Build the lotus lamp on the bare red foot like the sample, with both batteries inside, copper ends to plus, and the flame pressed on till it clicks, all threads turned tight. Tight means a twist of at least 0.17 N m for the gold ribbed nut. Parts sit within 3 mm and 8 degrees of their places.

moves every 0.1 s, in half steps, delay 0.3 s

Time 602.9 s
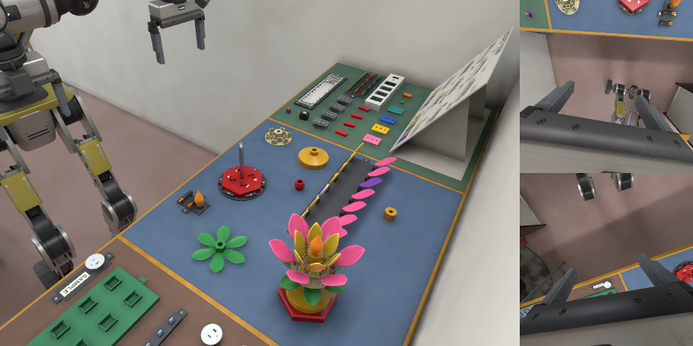C542 R389606401500600500570500571110e327561366 L451598468500600500430500429110e432531536

hold
B503500502
B510500506
B520500511
B531500517
B540501522
B548501527
B555502531
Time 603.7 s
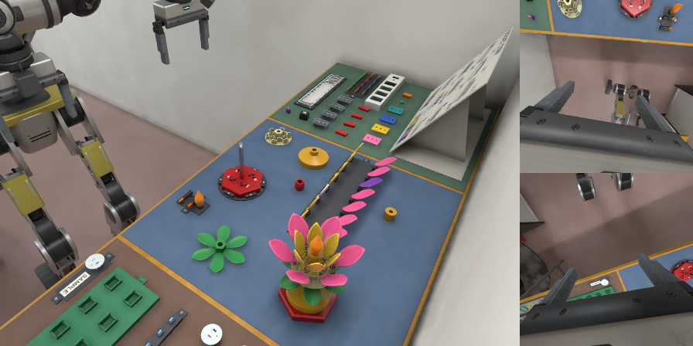C542 R395605398500600500569500573110e332561363 L455597467500600500431500427110e434531535

B561502535
L502502501 B566502537
R502500501 B569502538
L500500500 B570503539
B569503539
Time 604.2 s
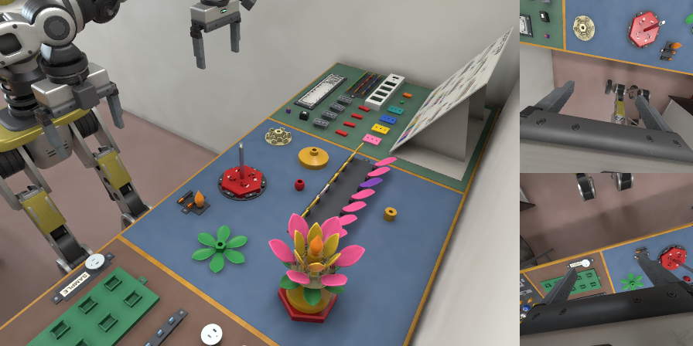C542 R425606388500600500560500580110e364561346 L478598462500600500440500420110e447531528

B566503538
B563502536
B559502533
B553501530
B545501525
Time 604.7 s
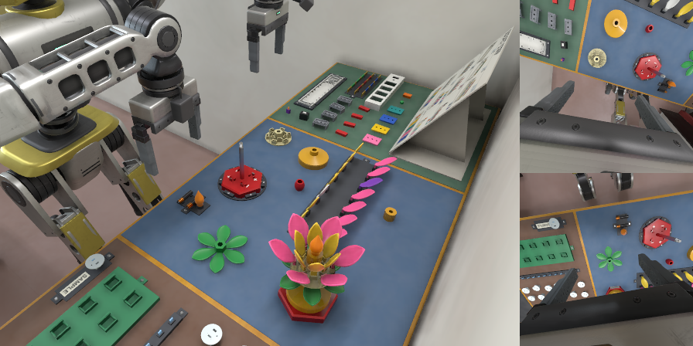C542 R466606379500600500548500588110e411561329 L507598460500600500452500412110e467531521

B536501521
B526501515
R498500500 B516500510
L498498500 B507500504
hold
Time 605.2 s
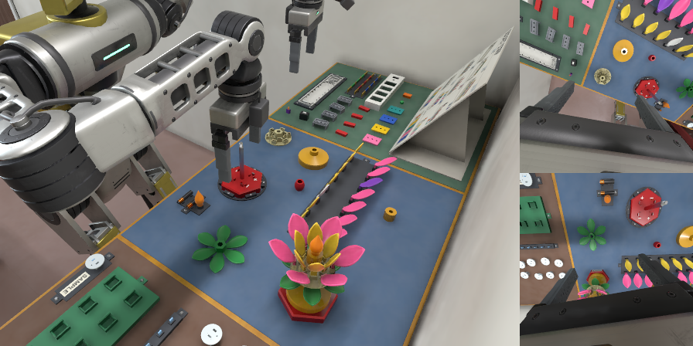C542 R493606376500600500539500592110e447561321 L526598461500600500461500408110e482531518

hold
hold
hold
E499502
E489518
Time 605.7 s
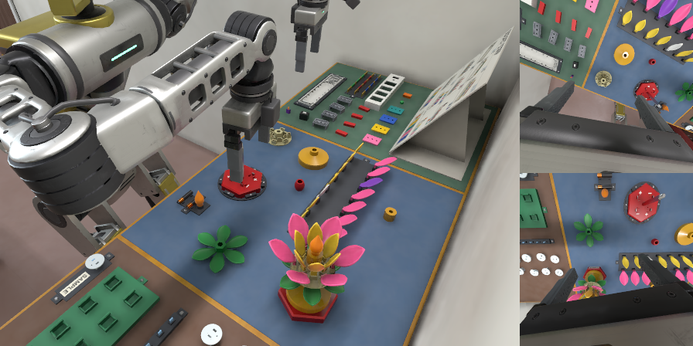C542 R496606376500600500538500592110e452561320 L528598462500600500462500408110e485531518

E473545
E459568
E456573
E467555
hold
hold
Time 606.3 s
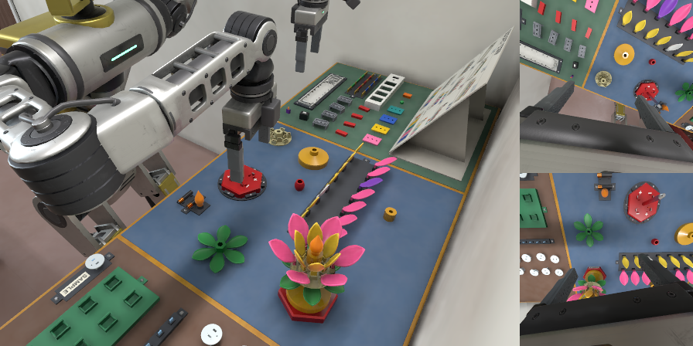C542 R496606376500600500538500592110e452561320 L529598462500600500462500408110e485531518

hold
hold
hold
hold
R487512509500500500460
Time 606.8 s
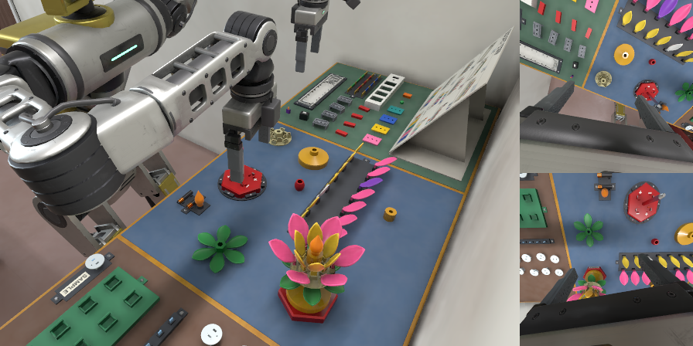C542 R496606376500600500538500592110e452561320 L529598462500600500462500408110e485531518

R471526520500502500460
R450548534500506500460
R431566546500510500481
R422576552500512500500
R423580553500514500500
R424584551500516502500
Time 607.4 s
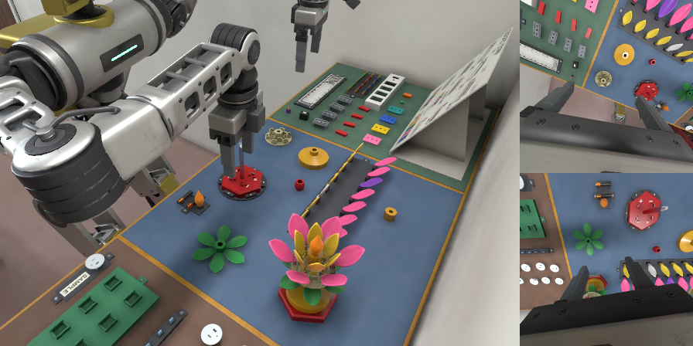C542 R489613381500600500541500591055e452563319 L529598462500600500462500408110e485531518

R428588548500516502500
R435592545500514500500
R444592539502510500500
R464576525502508500500
R482552512
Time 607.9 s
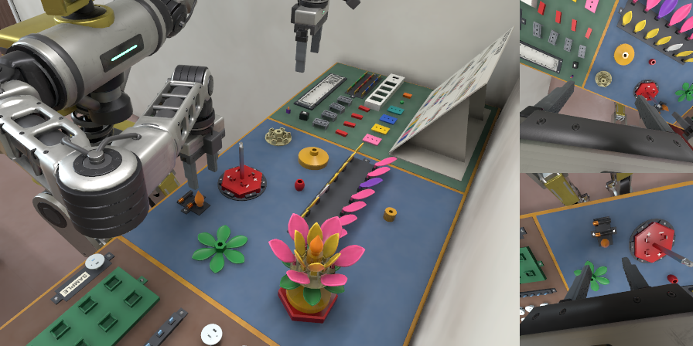C542 R469635395500600499553501585055e457574323 L529598462500600500462500408110e485531518

R494526503
hold
hold
hold
hold
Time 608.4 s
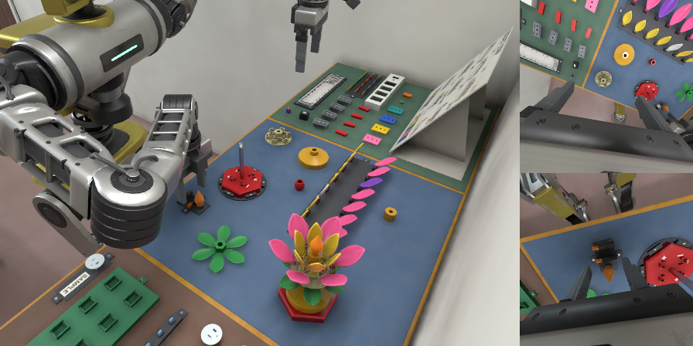C542 R462650399500600500557500582055e459585328 L529598462500600500462500408110e485531518

R500500500
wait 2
R500514500
R500528500
R500534500
R500530500
R500520500
R500508500500500500484
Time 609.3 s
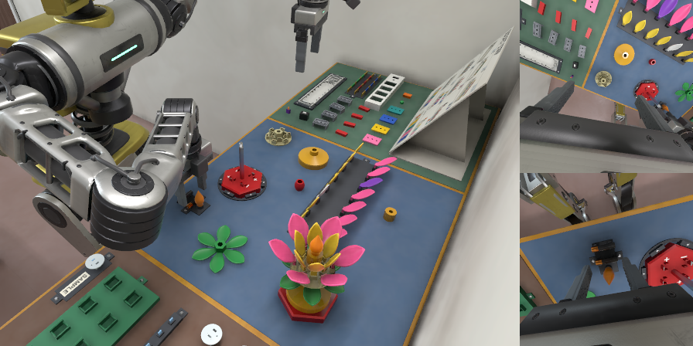C542 R462653399500600500556500583055e459587328 L529598462500600500462500408110e485531518

hold
R500500500
hold
R500498500
R500482500
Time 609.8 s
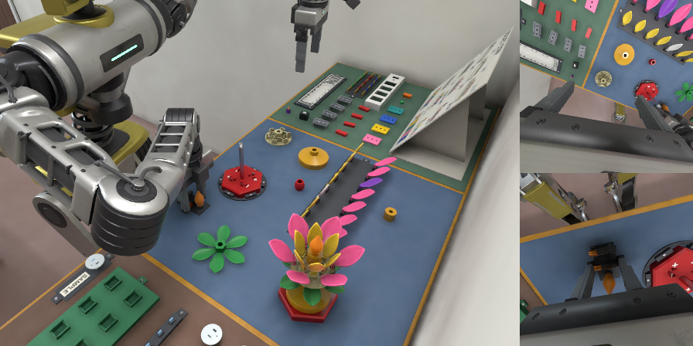C542 R462657399500600500556500583044e459589328 L529598462500600500462500408110e485531518

R503462504
R512438518495500493500e525460526
R526428540489500486500e546448558
R547448566481500475500
R567480583478500468500
R579510583477500464500
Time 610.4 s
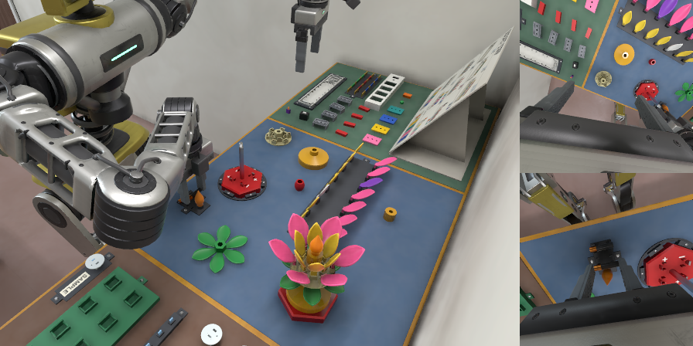C542 R463650401502600499557500582044e461585330 L529598461500600500462500408110e485531518

R582528566479500467500
R568530534485500476500
R546526507493500487500
R524516495
R509508496
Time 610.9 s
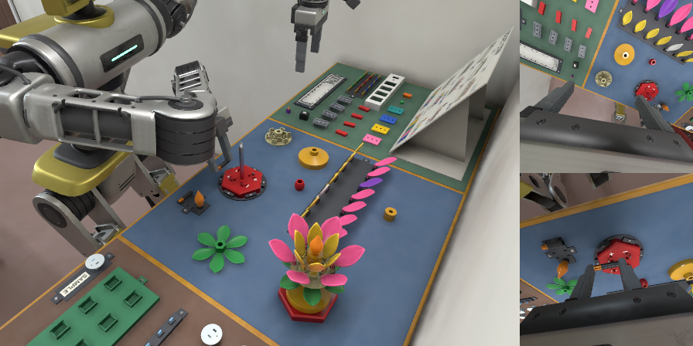C542 R480646420528594480557501582044e473578361 L529598462500600500462500408110e485531517

hold
R500500500
hold
hold
hold
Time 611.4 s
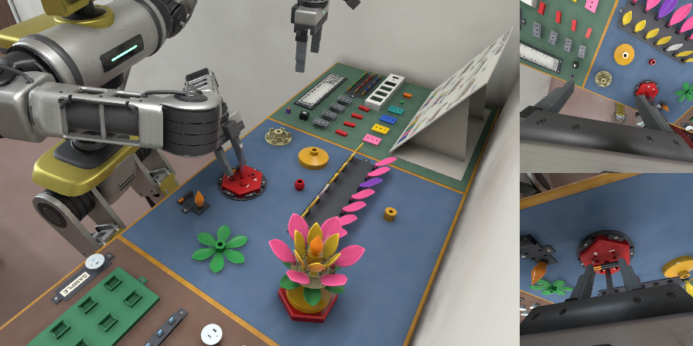C542 R486649421533591477557500582044e474579364 L529598462500600500462500408110e485531518

R498512500
R498522500
R500518500
R500506500500500500510
R500502500500500500508
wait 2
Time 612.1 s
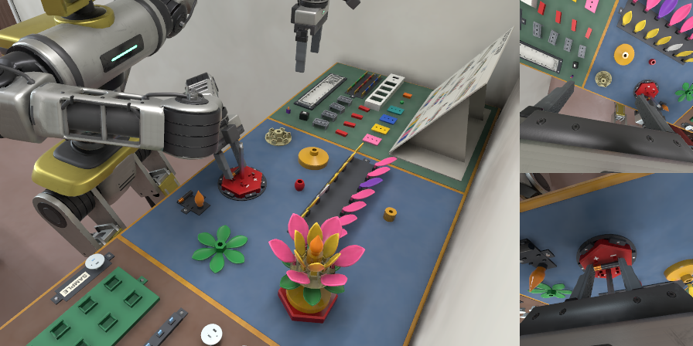C542 R486652421533591477557500582044e474581365 L529598462500600500462500408110e485531518

hold
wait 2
R500490500
R502484500
R502488500
R500496500
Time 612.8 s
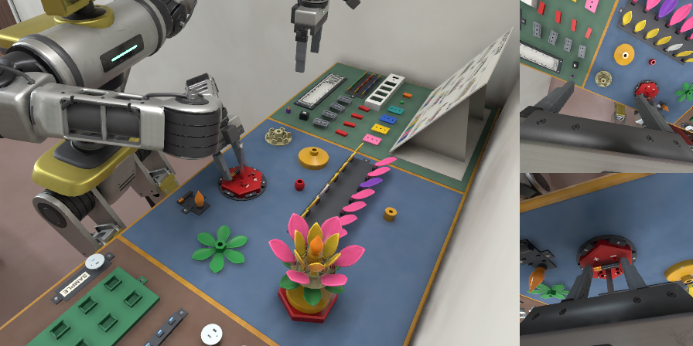C542 R486652421533591477557500582052e474581365 L529598462500600500462500408110e485531518

hold
R500500500500500500466
hold
hold
hold
hold
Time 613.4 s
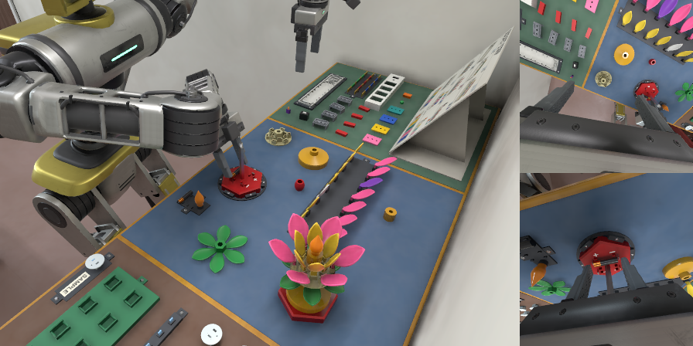C542 R486650421533591477557500582047e474579364 L529598462500600500462500408110e485531518

R500508500
R500516500
R502522498
R507526495
R509524492
hold
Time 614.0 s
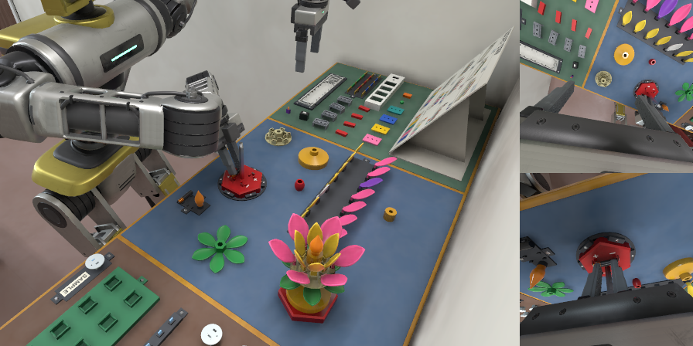C542 R486651421533591477557500582018e474580364 L528597462500600500462500408110e485531518

hold
R497500496
R479480498503502504500
R439462481513500516500
R402458456522500530537
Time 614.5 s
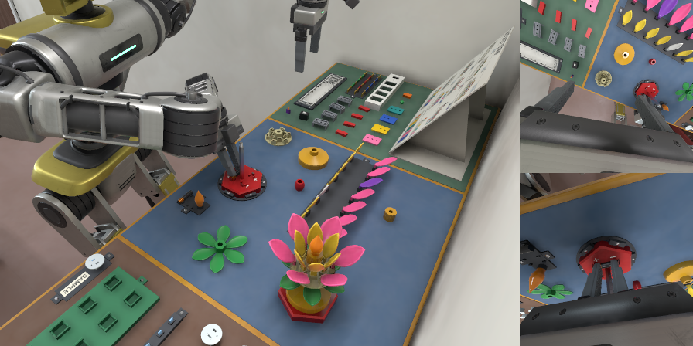C542 R486653421533591477557500582018e474581365 L528598462500600500462500408110e485531518

R387476432526500540500
R390496425528498539500
R417516440520498531500
R450528463512500518500
R479524484504500509500
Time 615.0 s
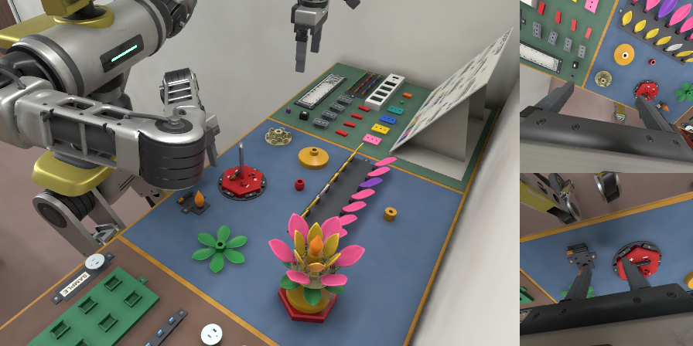C542 R465646410512599492557500582055e470580348 L529598462500600500462500408110e485531518

hold
hold
hold
R500500500
hold
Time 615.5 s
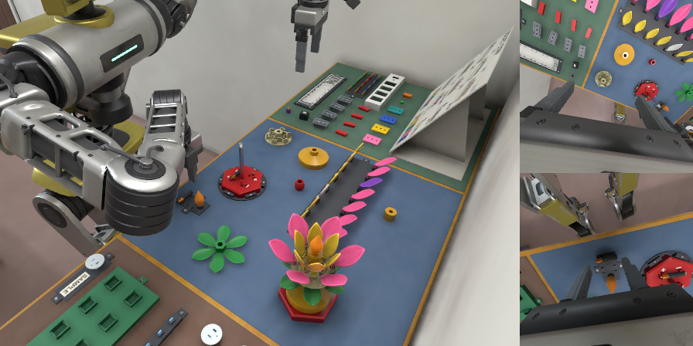C542 R456650403500600500556500583055e462584332 L529598462500600500462500408110e485531518

hold
R500514500
R500528500
R500536500
R500532500
R500520500
R500506500500500500485
R500502500
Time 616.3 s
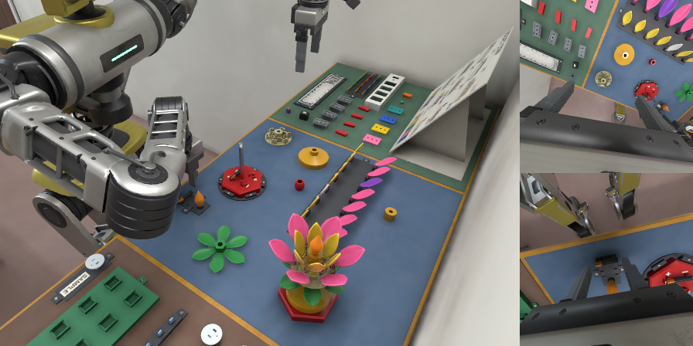C542 R456655403500600500556500583055e462587333 L529598462500600500462500408110e485531518

hold
hold
R500498500
R500480500
R504456499500506498500
R528436495497528496500
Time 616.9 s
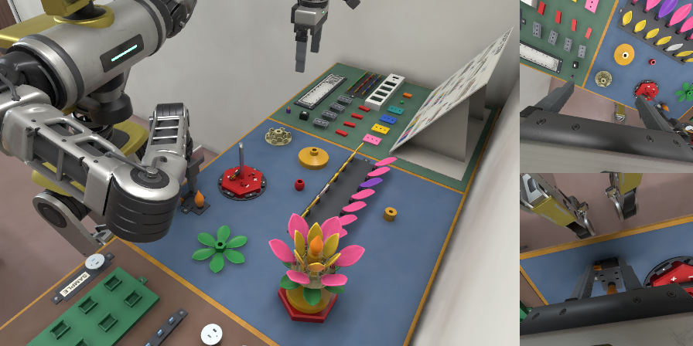C542 R456657403500600500556500583044e462589333 L529598462500600500462500408110e485531518

R553426490495556495500
R574434484493582493500
R582448482489598494500
R582462482487606494500
R577470485485608497500
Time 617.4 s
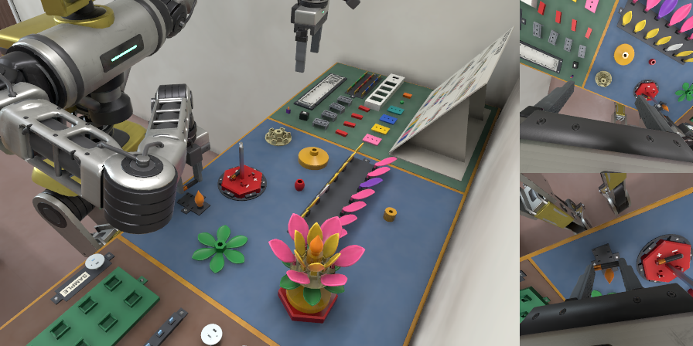C542 R462645402502600498572500569044e462582332 L529598462500600500462500408110e485531518

R571476488484608499500
R568480491484608503500
R566484495487608505500
R565488500489608506500e517482535
R566496506490608510500e518484541
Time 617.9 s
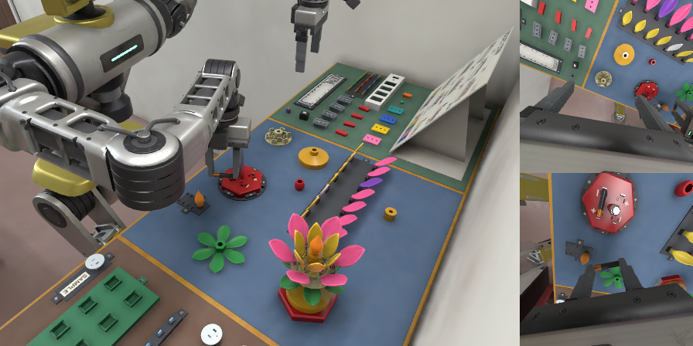C542 R482635398496599485598501481044e466576337 L529598462500600500462500408110e485531518

R566506514492608512500e517502546
R545528532494608513500
R520548549496608513500
R483564562500606512500
R459566565502600512500
